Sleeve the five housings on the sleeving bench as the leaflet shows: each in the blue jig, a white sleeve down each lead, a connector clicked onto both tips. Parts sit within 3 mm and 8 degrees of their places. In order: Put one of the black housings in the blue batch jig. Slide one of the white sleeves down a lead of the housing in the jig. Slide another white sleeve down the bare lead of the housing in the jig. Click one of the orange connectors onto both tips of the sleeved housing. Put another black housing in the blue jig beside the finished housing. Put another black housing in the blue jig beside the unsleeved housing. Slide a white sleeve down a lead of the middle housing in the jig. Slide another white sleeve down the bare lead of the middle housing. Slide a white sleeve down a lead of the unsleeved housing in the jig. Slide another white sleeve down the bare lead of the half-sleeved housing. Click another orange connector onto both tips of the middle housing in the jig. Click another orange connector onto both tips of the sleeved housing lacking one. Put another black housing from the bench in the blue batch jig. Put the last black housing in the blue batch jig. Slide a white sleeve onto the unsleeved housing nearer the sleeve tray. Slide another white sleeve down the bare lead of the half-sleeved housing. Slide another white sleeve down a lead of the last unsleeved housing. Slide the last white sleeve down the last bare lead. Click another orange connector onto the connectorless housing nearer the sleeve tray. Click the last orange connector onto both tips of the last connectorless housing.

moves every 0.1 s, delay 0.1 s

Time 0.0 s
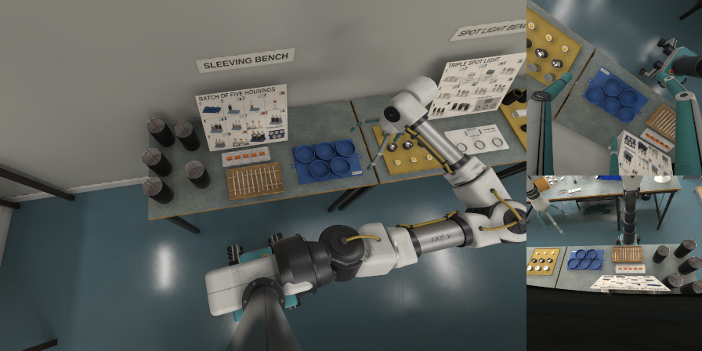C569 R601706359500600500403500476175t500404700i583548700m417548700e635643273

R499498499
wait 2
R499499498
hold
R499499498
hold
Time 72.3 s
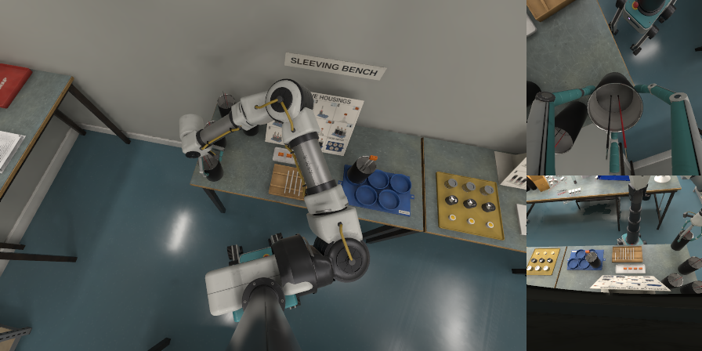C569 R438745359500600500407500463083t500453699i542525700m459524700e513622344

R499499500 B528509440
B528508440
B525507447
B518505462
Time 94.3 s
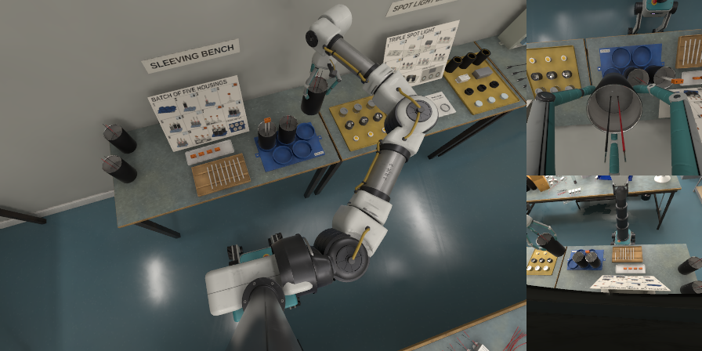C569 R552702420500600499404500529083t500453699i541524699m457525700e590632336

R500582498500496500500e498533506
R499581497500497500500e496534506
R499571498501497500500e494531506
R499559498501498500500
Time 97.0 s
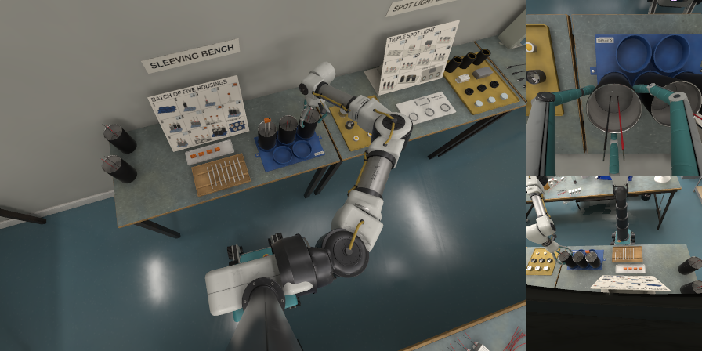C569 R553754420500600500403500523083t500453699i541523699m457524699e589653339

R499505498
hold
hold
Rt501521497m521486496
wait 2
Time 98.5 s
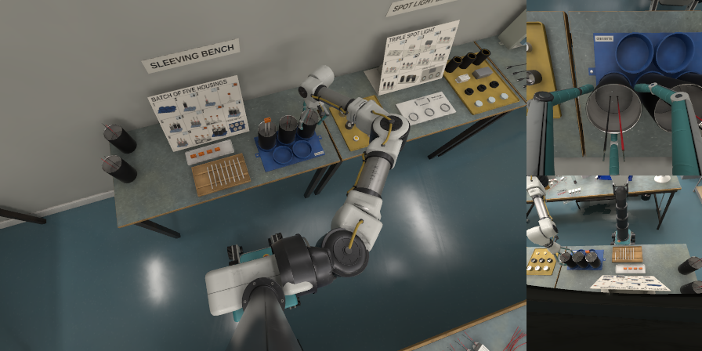C569 R553757420500600500403500523094t500447699i546526700m453527699e589655339

R500498499
hold
hold
hold
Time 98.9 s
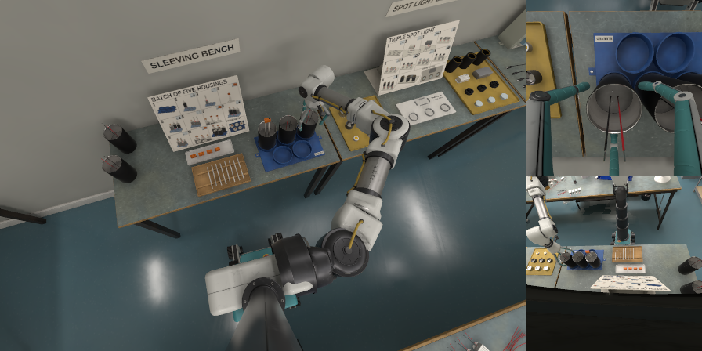C569 R554757420500600500403500523107t500440699i552530700m448530699e589655339

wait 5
R499493498
R499486498
R499473499e502488499
R499461498500499500500t500503500i498499500m503498500e504483498
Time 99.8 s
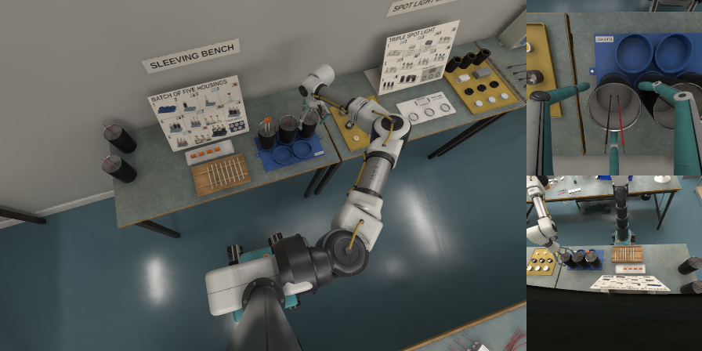C569 R554754420500600500403500523107t500440699i552530700m448530699e589654339

R498446498500498500500t500509500i493496500m508496500e506476497
R496437496500496500500t500513500i490494500m511494500e506475496
R488436490500495500500t500512500i490494500m511494500e506476496
R478444483500495500500t500512491i490494494m511494493e505479496
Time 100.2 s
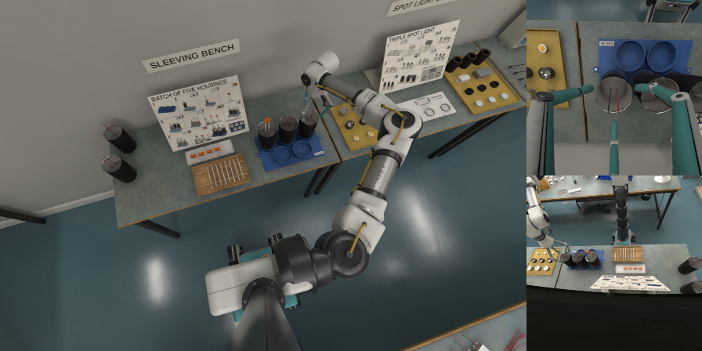C569 R553737420500600500402500520086t500451699i543525700m457525699e591646337

R462460472500494499500t500512480i489494483m510494482e504482495
R450475462500494500500t500512471i490494474m510494472
R440488454499493500500t500511479i491495476m509495477
R435494450499494500500t500511490i491495486m509495488
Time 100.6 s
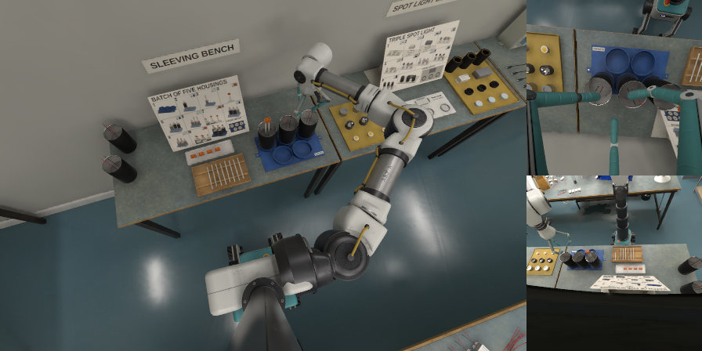C569 R540724411500600501401500513050t500469673i528516677m473515675e593640336

R432497448499494500500t500510498i491495495m509495497e488496507
R431498447499494500500t500511499i492496498m509495499e484495509
R430498448500493500500t500505500m505497500e479493511
R430499449500493501500t500504500i495497500m504498500e473496514
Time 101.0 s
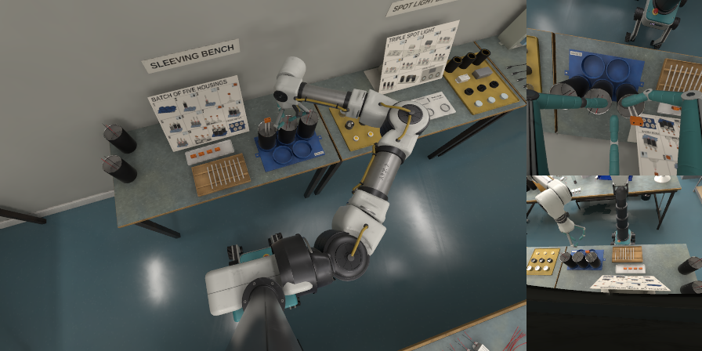C569 R518724394501600500400501506024t500483667i517510667m484509668e590638337

R429500455499493501500t500501499i499499499m502499499e464495517
R427499462499494501500t500506497i495497497m506496496
R423499473499494500500t500501499i499499499m501499499
R419499482500494500500t500504498i495497498m505497498
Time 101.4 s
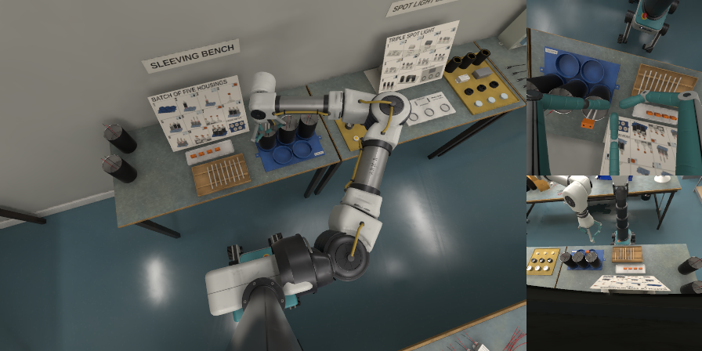C569 R494724380500600500400500498014t500487665i513507665m489506665e579636343

R417500491500494500500t500498502i501500502m498501502e431503518
R417501495500494501500i501501502e428504514
R421508496500493501500m497502502e430507509
R428519494500493501500e435513505
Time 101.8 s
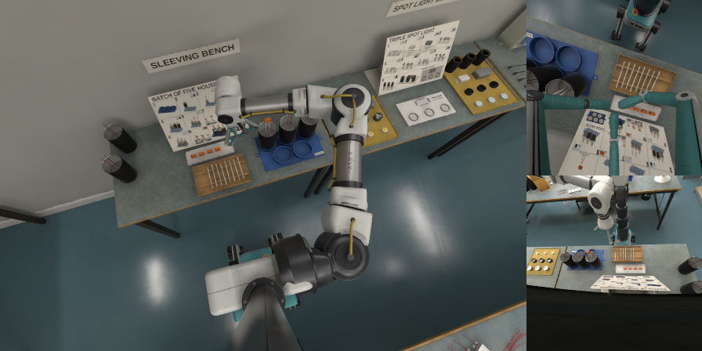C569 R467724377501600500400501491016t500486667i513507667m488507667e556636350

R439536492500493501500
R448550489501494501500
R457563486501494501500
R461569485501494501500e458543496
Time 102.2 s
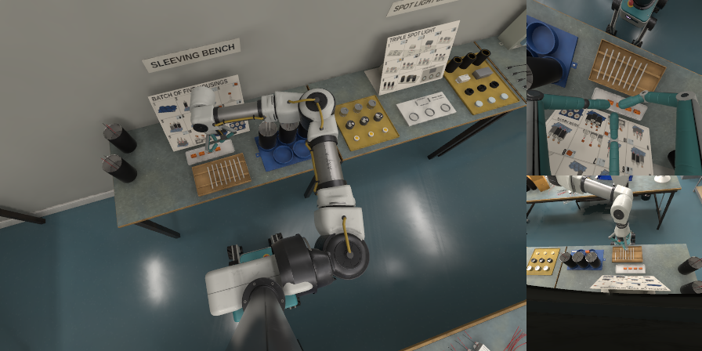C569 R447736375501600499401500483016t500486667i513508667m487507667e535642351

R464573484501494501500e460544492
R465574484501494501500e457546489
R467573484501494501500
R470570485501494500500
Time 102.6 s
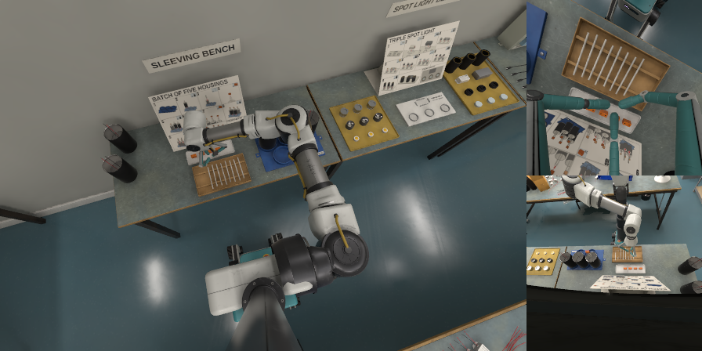C569 R434762370500600499403500476016t500486667i513508667m487507667e520657349

R477559489
R484548492501497501500
R491533495
R496521497501499501500
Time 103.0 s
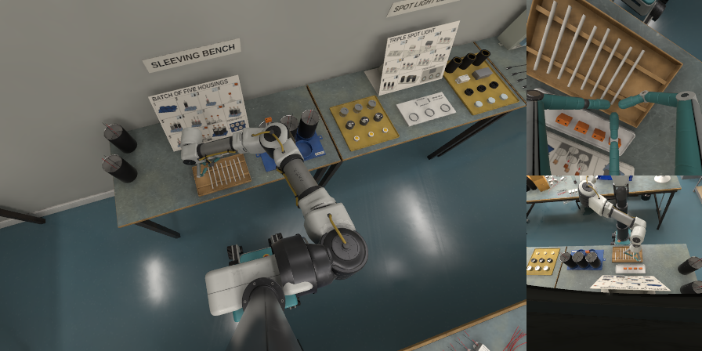C569 R427781367500600499404500472016t500486667i513508667m487507667e509671343

R499510499
hold
hold
hold
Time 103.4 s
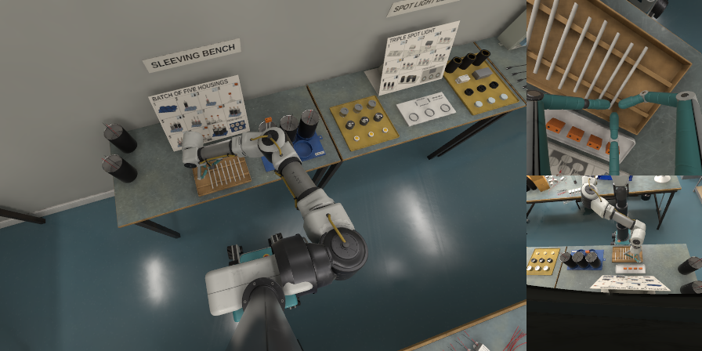C569 R427786367500600500404500471016t500486667i513508667m487507667e508675342

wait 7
R499500499e496498498
hold
hold
hold
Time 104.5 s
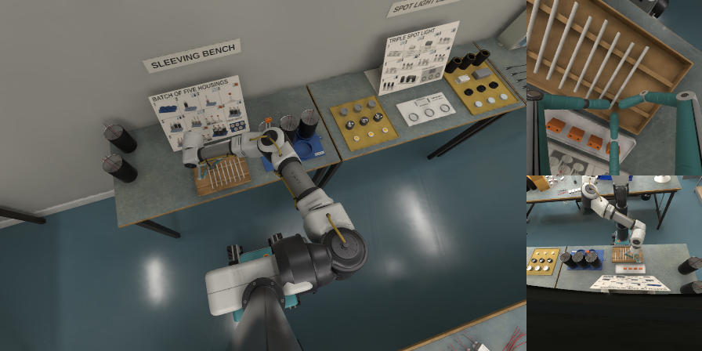C569 R427786367500600500404500471016t500486667i513508667m487507667e507675342

hold
hold
Re505516497
Re509530494
Re511541490
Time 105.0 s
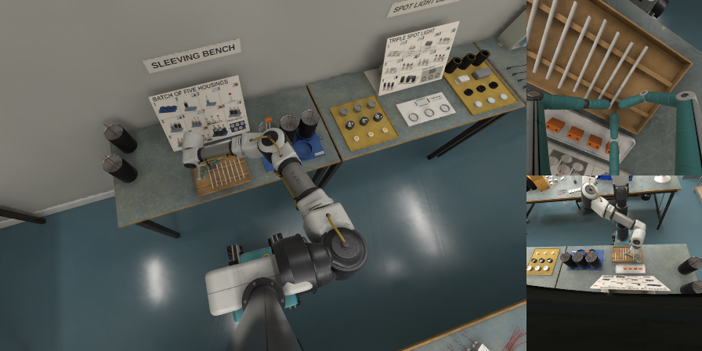C569 R427786367500600500404500471016t500486667i513508667m487507667e508676342

Re509543486
Re506543483
Re502541480
Re499540477
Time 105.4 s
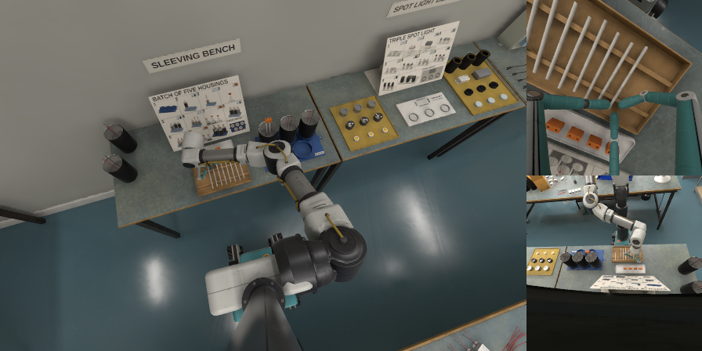C569 R427786367500600500404500471016t500486667i513508667m487507667e511690338

Re495538475
Re492536473
Re489532471
Re485529469
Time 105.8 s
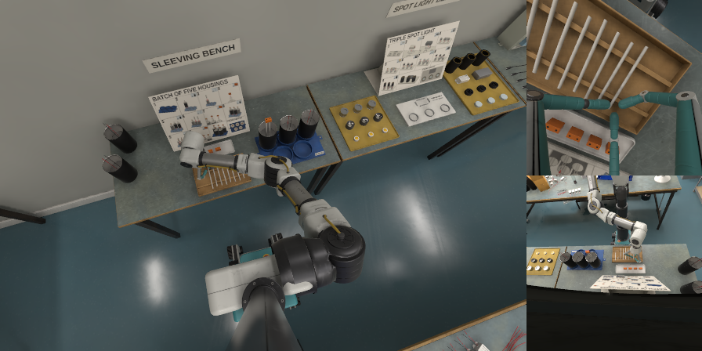C569 R427786367500600499404499471016t500486667i513508667m487507667e511703330

Re484524470
hold
hold
hold
